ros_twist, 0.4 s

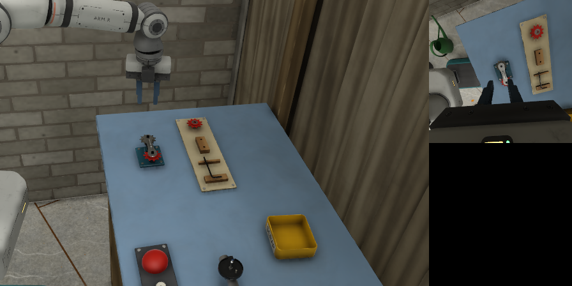R 500 238 183, 0 1 -100, 100 1 0, 30. Camera 529 -864 910, 12 78 -61, 99 -6 11

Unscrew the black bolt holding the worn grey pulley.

twist: {linear: {x: 0.001, y: 0.007, z: -0.060}, angular: {x: 0.00, y: 0.00, z: -0.40}}
gripper: {position: 0.011}
